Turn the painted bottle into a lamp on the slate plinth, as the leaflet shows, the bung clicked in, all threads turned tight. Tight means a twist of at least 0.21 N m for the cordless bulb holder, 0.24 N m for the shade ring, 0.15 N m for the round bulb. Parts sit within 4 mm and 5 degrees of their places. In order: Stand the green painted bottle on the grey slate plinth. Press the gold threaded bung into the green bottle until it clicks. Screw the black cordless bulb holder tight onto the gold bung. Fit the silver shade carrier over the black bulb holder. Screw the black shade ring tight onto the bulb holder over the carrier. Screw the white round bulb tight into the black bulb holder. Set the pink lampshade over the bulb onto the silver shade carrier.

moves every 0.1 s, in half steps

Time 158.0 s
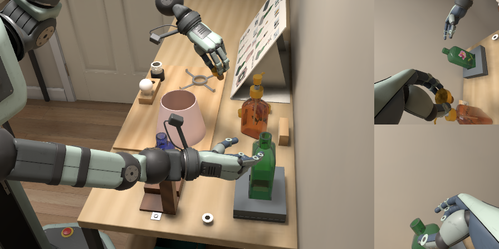C539 R524636398567519572573500432034t512507604i512571605m505537562r492534556e420592352 L512630461535594500442522578025t513480604i521442605m505442605r491464548e447537468

L543474406503510508500
L541478401503512512500
L539482401504512516500
L537484401504510520500
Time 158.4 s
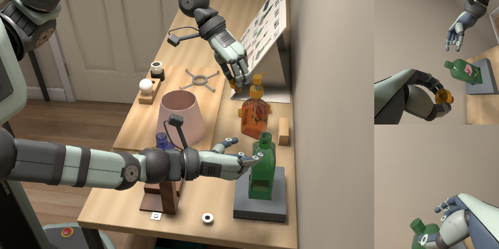C539 R524636398567519572573500432034t512507604i512571605m505537562r492534556e420592352 L523625438524597500447513584025t513480604i521442605m505442605r491464548e447540455

L536486401502510522500
L533490403502512522500
L531494406502512520500
L531498408500510518500
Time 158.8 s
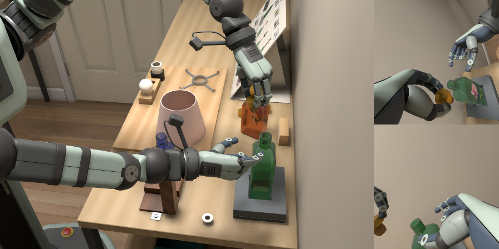C539 R524636398567519572573500432034t512507604i512571605m505537562r492534556e420592352 L530624418507600500453503588025t513480604i521442605m505442605r491464548e454548451

L525506424498510516500
L517520451499508510500
L508522477500506504500
L499510490
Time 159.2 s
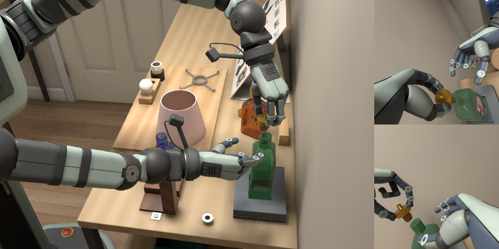C539 R524636398567519572573500432034t512507604i512571605m505537562r492534556e420592352 L534628408500600500457500591025t513480604i521442605m505442605r491464548e462559451

hold
hold
hold
L498498500
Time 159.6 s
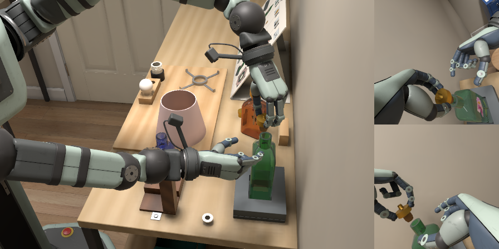C539 R524636398567519572573500432034t512507604i512571605m505537562r492534556e420592352 L534628408500600500458500591025t513480604i521442605m505442605r491464548e462559451

L498500500
L500506498
L502512496
L502516496
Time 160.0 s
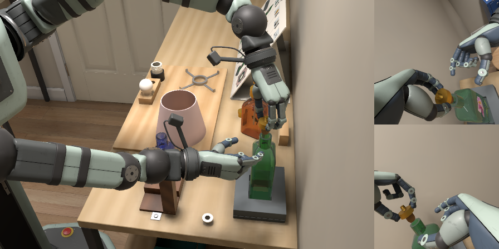C539 R524636398567519572573500432034t512507604i512571605m505537562r492534556e420592352 L535630408500600500458500591025t513480604i521442605m505442605r491464548e463561451

L500514496
L498512498
L496508498
L496504500
